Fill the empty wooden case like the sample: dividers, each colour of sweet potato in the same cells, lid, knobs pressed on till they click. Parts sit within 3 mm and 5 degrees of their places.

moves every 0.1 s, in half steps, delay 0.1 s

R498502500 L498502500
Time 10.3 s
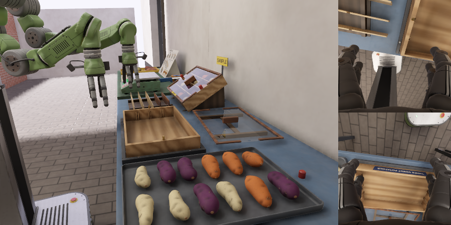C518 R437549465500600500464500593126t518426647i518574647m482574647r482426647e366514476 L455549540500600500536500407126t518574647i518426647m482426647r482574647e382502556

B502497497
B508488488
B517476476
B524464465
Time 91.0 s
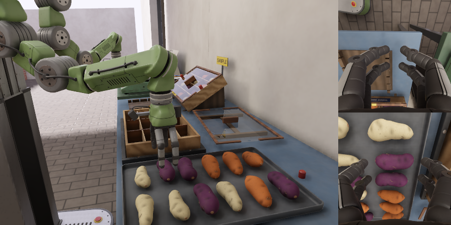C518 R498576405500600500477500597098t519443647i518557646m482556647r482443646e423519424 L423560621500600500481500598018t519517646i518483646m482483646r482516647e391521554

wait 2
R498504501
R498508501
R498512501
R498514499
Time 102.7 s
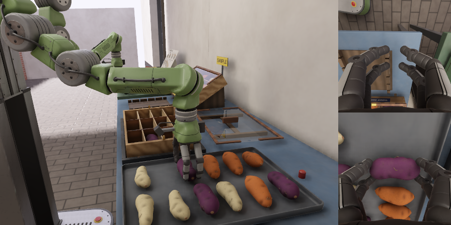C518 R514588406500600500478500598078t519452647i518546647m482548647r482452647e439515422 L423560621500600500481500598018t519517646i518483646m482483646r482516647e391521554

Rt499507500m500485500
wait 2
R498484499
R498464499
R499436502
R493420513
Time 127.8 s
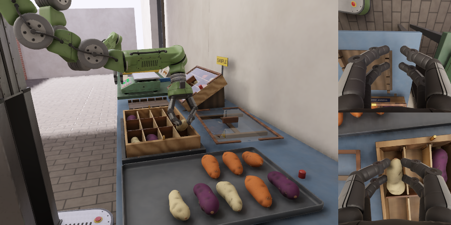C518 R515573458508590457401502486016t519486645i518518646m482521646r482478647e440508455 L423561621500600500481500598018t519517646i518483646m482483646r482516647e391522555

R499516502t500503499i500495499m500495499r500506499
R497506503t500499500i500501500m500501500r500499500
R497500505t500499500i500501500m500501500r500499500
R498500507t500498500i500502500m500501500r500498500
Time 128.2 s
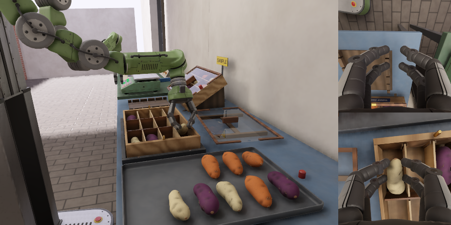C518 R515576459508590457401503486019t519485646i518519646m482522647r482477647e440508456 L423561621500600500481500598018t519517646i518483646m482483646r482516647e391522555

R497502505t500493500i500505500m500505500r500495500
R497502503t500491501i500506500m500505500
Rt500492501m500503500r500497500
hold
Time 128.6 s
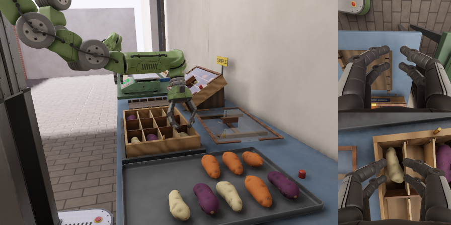C518 R515576460508590457401503486030t519478646i518524646m482526647r482475647e440508456 L423561621500600500481500598018t519517646i518483646m482483646r482516647e391522555

Rr500497500
Rt500499500i500501500
hold
Rr500496500
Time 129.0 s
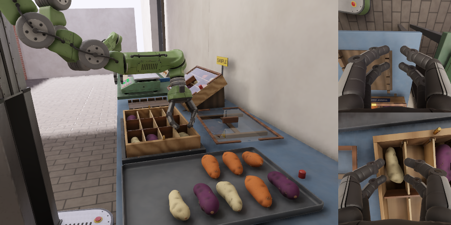C518 R515576460508590457401502486035t519474647i518525646m482526647r482475646e440508456 L423561621500600500481500598018t519517646i518483646m482483646r482516647e391522555

R499498498
R500486492
R498474480t500497500i500503500m500503500r500493501
R492470454502498499500t500494500i500506500m500505500
R489472430504498501500r500497500
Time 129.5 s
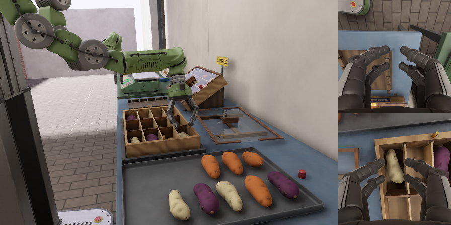C518 R515573459509590457401503486037t519474647i518526646m482527647r482471646e439508455 L423561621500600500481501598018t519517646i518483646m482483646r482516647e391522555

R486482406507498502500
R485490391509498503500
R484498386509496503500
R486500385509496503500
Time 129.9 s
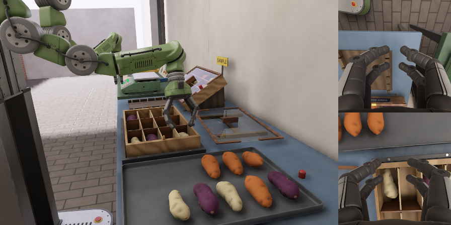C518 R513569442509592462401503484047t519468647i518532646m482531647r482468646e433512445 L423560621500600499481501598018t519517646i518483646m482483646r482516647e391522555

R486502387509496503500
R486500387509498503500
R484500388509498503500
R484500386509496503500
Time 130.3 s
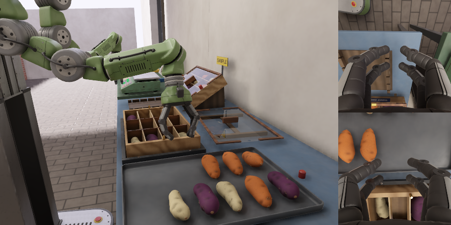C518 R509569415507595470402501482047t519468647i518532646m482531647r482468646e428514432 L423560621500600500481501598018t519517646i518483646m482483646r482516647e391522555

R484502388509496503500
R486504387509496501500
R486508387509496503500
R485514391509496503500
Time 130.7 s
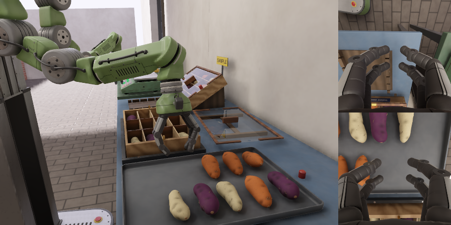C518 R507569395506597477402501479047t519468647i518532646m482531647r482468646e428514425 L423560621500600500481501598018t519517646i518483646m482483646r482516647e391522555

R489524411507498502500
R491536436505498503500
R494542466502498501500
R496538489
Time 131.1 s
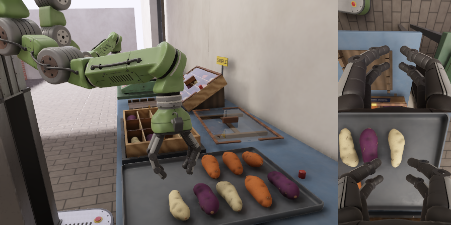C518 R505574377504598483403500477047t519468647i518532646m482531647r482468646e431512416 L423560620500600500481500598018t519517646i518483646m482483646r482516647e391522555

R498524501
R498508501
hold
hold
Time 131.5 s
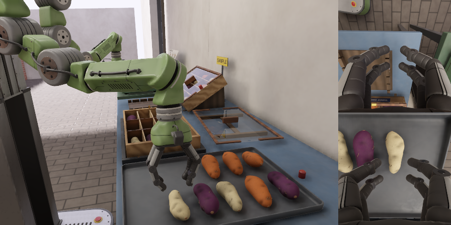C518 R504579375504599483403500476047t519468647i518532646m482531647r482468646e431513415 L423560621500600500481500598018t519517646i518483646m482483646r482516647e391522555

R499514498
R499528498
R497542499
R497548499502500499500t500503500i500498500m500497500r500503500
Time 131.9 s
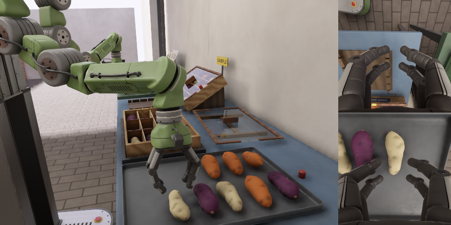C518 R504581375504598483403500476047t519468647i518532646m482531647r482468646e431514415 L423560620500600500481500598018t519517646i518483646m482483646r482516647e391522555

R498542499t500508500i500492500m500492500r500508500
R498528499t500512500i500488500m500488500r500512500
R498514499t500512500i500488500m500488500r500512500
R498506501t500511500i500488500m500488500r500512500
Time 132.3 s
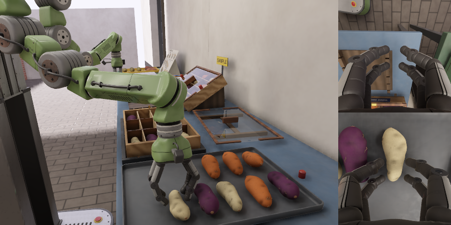C518 R504589375504599484403500476031t519478647i518524647m482523647r482477647e432515415 L423560620500600500481500598018t519517646i518483646m482483646r482516647e391522555

Rt500503499i500495499m500497499r500503499
Rt500507496i500485494m500493496r500508496
Rt500512494i500477490m500486493r500514493
Rr500515494
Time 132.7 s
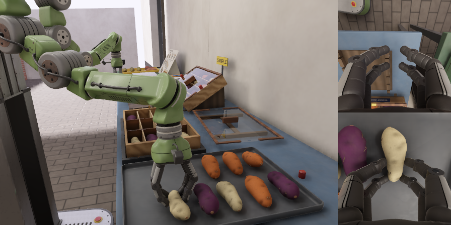C518 R504589375504599484403500476028t519479646i518524647m482516645r482481646e432515415 L423560621500600500481500598018t519517646i518483646m482483646r482516647e391522555

Ri500479492m500489495
Ri500480493m500490496
Rt500513495
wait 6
R499484498
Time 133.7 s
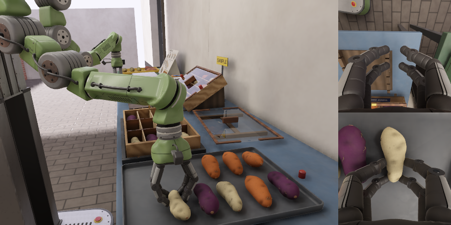C518 R504590375504599484403500476027t519480646i518523646m482515645r482482646e432515415 L423560620500600500481500598018t519517646i518483646m482483646r482516647e391522555

R499462498
R499432498502500499500i500479492m500491497
R499414502504500501500
R498406515509502503500
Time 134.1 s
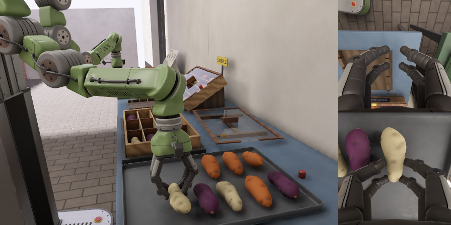C518 R504582375504599484403500476027t519480646i518523646m482515645r482482646e431514415 L423560620500600500481500598018t519517646i518483646m482483646r482516647e391522555

R495412533512502505500
R495432564514502506500
R491454593516502505500
R490476610518504505500
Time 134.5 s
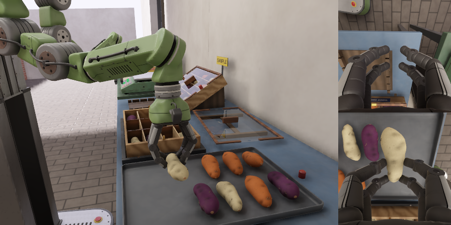C518 R503564385502600493403500478027t519480646i518523646m482515645r482482646e430509417 L423560620500600500481500598018t519517646i518483646m482483646r482516647e391522555

R489490614518504505500
R490498616518504505500
R490500616518502505500
R490502616518502505500
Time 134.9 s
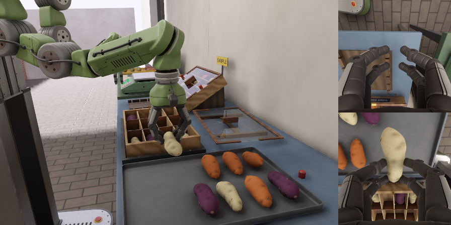C518 R502561408499600505402500480027t519480646i518523646m482515645r482482646e428510424 L423560621500600500481500598018t519517646i518483646m482483646r482516647e391522555

R490502616518504505500
R488502617518504505500
R487502615518504505500
R489502614518502505500i500478491m500492497
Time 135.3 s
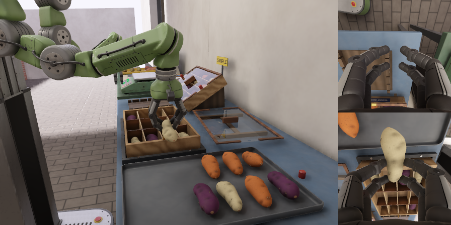C518 R500561429496599515402499482027t519480646i518523646m482515645r482482646e426512429 L423560621500600500481500598018t519517646i518483646m482483646r482516647e391522555

R489502614518502505500
R489502614518502505500
R489500614518504503500
R489502614518504503500
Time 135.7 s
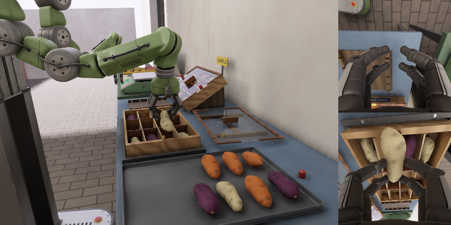C518 R498561453493596527401498484027t519480646i518523646m482515645r482482646e426514434 L423560621500600500481500598018t519517646i518483646m482483646r482516647e391522555

R490504612518504503500
R490506610518504503500
R491508599516502504500
R493514573511502501500
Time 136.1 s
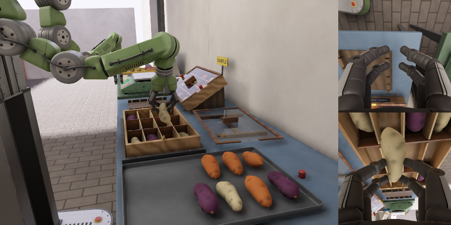C518 R495562480491592539401497486027t518480646i518523646m482515645r482482646e426517441 L423560621500600500481500598018t519517646i518483646m482483646r482516647e391522555

R495518545
R496514520
R498504507502500499500m500493498r500513495
hold
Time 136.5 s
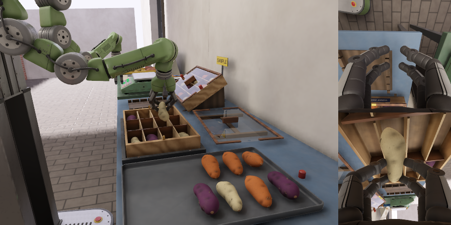C518 R495564489491590542401497487027t518480646i518523646m482515645r482482646e426518443 L423561621500600500481500598018t519517646i518483646m482483646r482516647e391522555

hold
hold
hold
R497520497500498500500
R495540497501496498500
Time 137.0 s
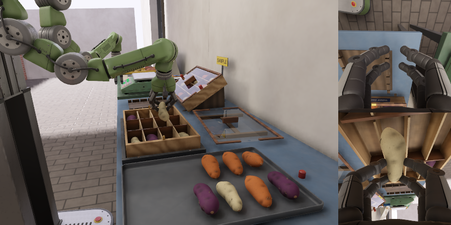C518 R495565489491590543401497486027t518480646i518523646m482515645r482482645e426518443 L423561621500600500481500598018t519517646i518483646m482483646r482516647e391522555

R496550499501496498500e496524499
R498548499 Le499492498
R499540498
R499528498t500510496i500483493m500494498r500510496
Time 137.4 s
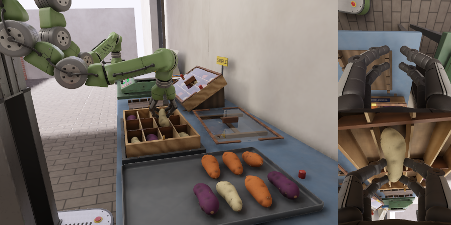C518 R494573489491590543401498484027t518480646i518523646m482515645r482482645e426522443 L423561621500600499481501598018t519517646i518483646m482483646r482516647e391522554

R499518496t500503499i500494498m500498499r500503499
R498506494t500499500i500501500m500501500r500499500
R500500492t500499500i500501500m500501500r500499500
R500500492t500498500i500502500m500502500r500498500
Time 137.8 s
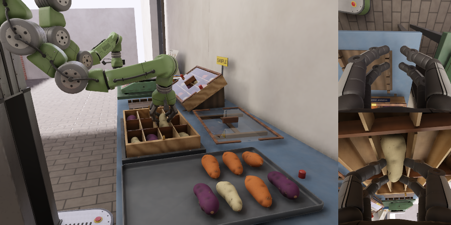C518 R495577488491590543401498484029t518479646i518524646m482516645r482481646e425525442 L423561621500600500481500598018t519517646i518483646m482483646r482516647e391521554

R498502492t500496500i500504500m500507500r500495500
Ri500502500m500508501r500494501
R499502498
hold
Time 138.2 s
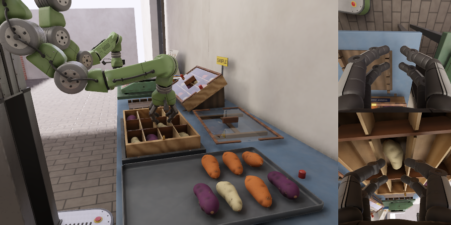C518 R495577487491590543401498484034t518476646i518526646m482521645r482477646e425525442 L423560621500600500481500598018t519517646i518483646m482483646r482516647e391521554

Rt500498500
Rt500497501
hold
hold
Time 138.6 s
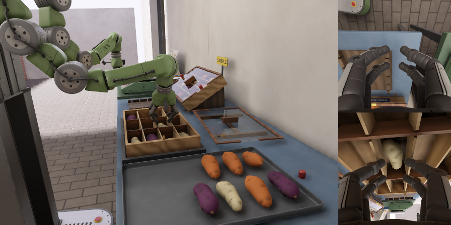C518 R495577487491590543401498484034t518476646i518526646m482524646r482475646e425525442 L423560621500600500481500598018t519517646i518483646m482483646r482516647e391521554

R499502498500498500500t500496501
Re500512500
R499500498
R500488500t500496501
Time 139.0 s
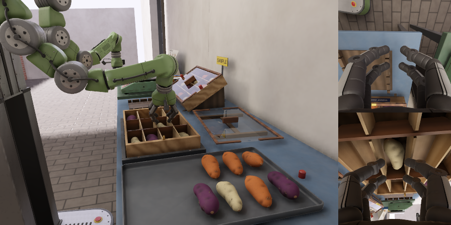C518 R495577487491590543401498483034t518476646i518526646m482524646r482475646e426525442 L423560621500600500481500598018t519517646i518483646m482483646r482516647e391521554

R500474500t500496501
R498468501493500498500
R498470501484500496500t500501500m500501501
R497476503474500496500m500501500
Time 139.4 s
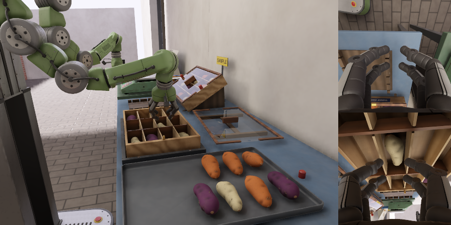C518 R495573487492591541401498484038t518472647i518526646m482524646r482475646e426525442 L423560621500600500481500598018t519517646i518483646m482483646r482516647e391521554

R497478503467500494500t500502499m500501500e506492527
R497482503464500492500m500501500r500499500e506492532
R499482502464500492500e506488532
R499482502467498494500e510482532
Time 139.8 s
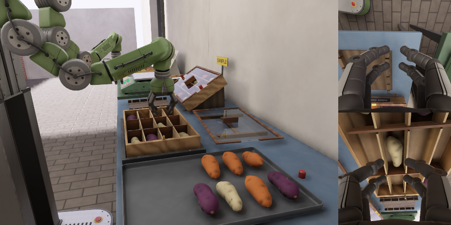C518 R495568487496598521401499484036t518474646i518526646m482525646r482475646e426523447 L423561621500600500481501598018t519517646i518483646m482483646r482516647e391521554

R499484502469498495500e508484531
R498490501480500496500
hold
hold
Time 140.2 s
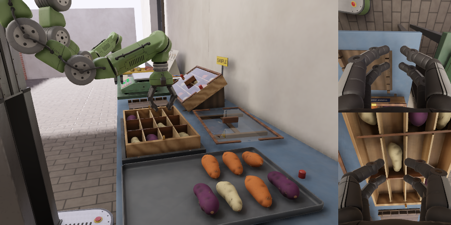C518 R495565487500600501401500484036t518474646i518526646m482526647r482474646e428520453 L423561621500600500481500598018t519517646i518483646m482483646r482516647e391521554

hold
hold
B500499501
B503493509
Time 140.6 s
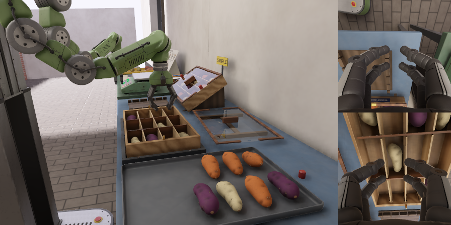C518 R495565487500600500401500484036t518474646i518526646m482526647r482474646e428520453 L423560621500600500481500598018t519517646i518483646m482483646r482516647e391521554

B508483524
B515470542
R502504493 B520459556
B524451565
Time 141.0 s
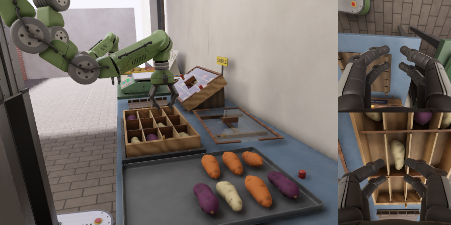C518 R497564490500600500403500478036t518474646i518526646m482526647r482474646e433520451 L417561619501600499474501597018t519517646i518483646m482483646r482516647e390521550

B526448571
B526449571
B524453566
B521460556
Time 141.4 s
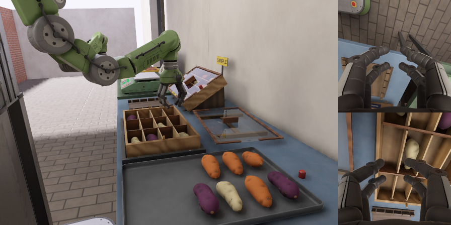C518 R506565495500600501409500459036t518474646i518526646m482526647r482474646e450520446 L402560606500600500456500590018t519517646i518483646m482483646r482516647e389521534

B516470543
B509482526
hold
hold
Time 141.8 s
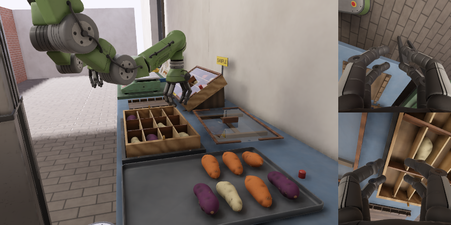C518 R512565501500600500415500448036t518474646i518526646m482526647r482474646e462520445 L394560597500600500445500583018t519517646i518483646m482483646r482516647e390521524

hold
hold
hold
hold
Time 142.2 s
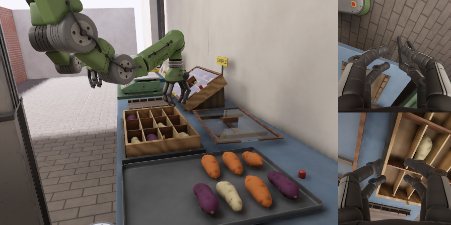C518 R510564502500600500415500448036t518474646i518526646m482526647r482474646e462520445 L393561598501600500445501583018t519517646i518483646m482483646r482516647e389521524

hold
hold
hold
R504502478500512500500t500495500i500505500m500505500r500495500
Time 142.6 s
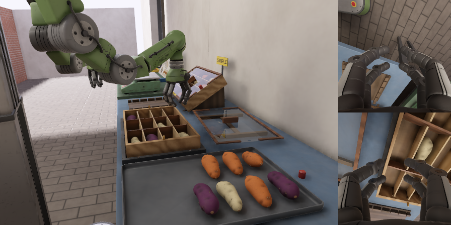C518 R511565501500600500415500448036t518474646i518526646m482526647r482474646e462520444 L394560598500600500445500583018t519517646i518483646m482483646r482516647e389521524

R510504457500524502500t500489500i500511500m500511500r500489500
R513504441500532502500t500485500i500516500m500516500r500484500
R514504435498536504500t500483500i500518500m500518500r500482500
R514504433498538504500t500483500i500518500m500518500r500482500
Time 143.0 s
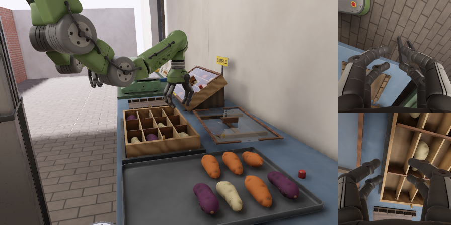C518 R513565494499600500408499460055t518464646i518535646m482535647r482465647e461522440 L394561598500600500445501583018t519517646i518483646m482483646r482516647e389521524

R514504433498540502500
R514506433500540502500
R514504433500540504500
R514504433500538504500
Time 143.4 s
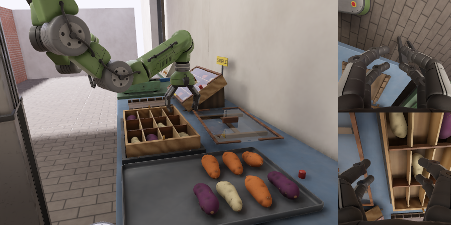C518 R516565481497600500401497487089t518448646i518552646m482552647r482448647e460524434 L393561598501600500445501583018t519517646i518483646m482483646r482516647e389521524

R514504433498538504500
R514504435498540504500
R516504435500540504500
R516506433500538502500
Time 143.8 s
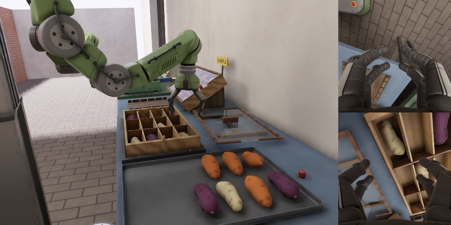C518 R518566467494600501401494515090t518447646i518553646m482553647r482447647e459526428 L394560598501600500445501583018t519517646i518483646m482483646r482516647e389521524

R514506433500538502500
R514506433500540502500
R514504433502540502500
R514504435502538504500
